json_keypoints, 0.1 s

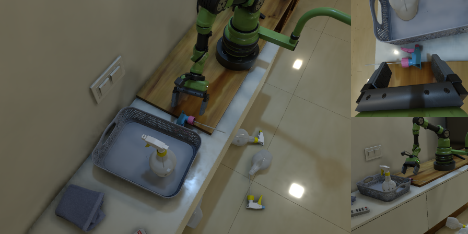R 375 -26 508, 66 16 -73, 13 -99 -10, 94. Camera 855 211 1335, -44 -26 -86, -51 86 0
{"arm": {"points": [295.6, -45.1, 596.3, 367.3, 30.6, 513.9, 382.6, -81.8, 502.8]}}

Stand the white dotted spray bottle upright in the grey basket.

{"arm": {"points": [297.8, -44.2, 593.9, 368.6, 31.0, 510.4, 383.3, -81.5, 499.3]}}
